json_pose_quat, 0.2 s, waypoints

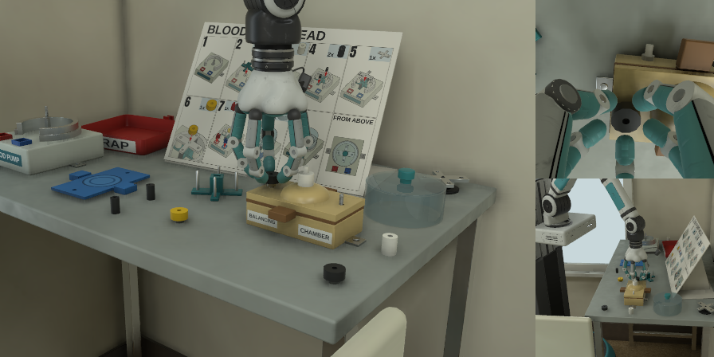R 541 -109 78, 0 0 -100, -54 -84 0, 34, tips 0 -25 146, 24 -8 146, 15 20 146, -14 20 146, -24 -8 146. Base. Camera 2 -778 337, 59 75 -30, 79 -62 2
{"arm": {"position": [0.541, -0.109, 0.078], "rotation": [0.001, 0.960, -0.281, 0.002], "gripper": 0.034, "thumb": [0.000, -0.025, 0.146], "index": [0.024, -0.008, 0.146], "middle": [0.015, 0.020, 0.146], "ring": [-0.014, 0.020, 0.146], "little": [-0.024, -0.008, 0.146]}, "base": [0.000, 0.000, 0.000]}

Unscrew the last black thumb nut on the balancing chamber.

{"arm": {"position": [0.541, -0.109, 0.074], "rotation": [-0.002, 0.848, -0.530, 0.000], "gripper": 0.033, "thumb": [0.000, -0.023, 0.146], "index": [0.022, -0.008, 0.146], "middle": [0.014, 0.019, 0.146], "ring": [-0.013, 0.019, 0.146], "little": [-0.023, -0.007, 0.146]}}
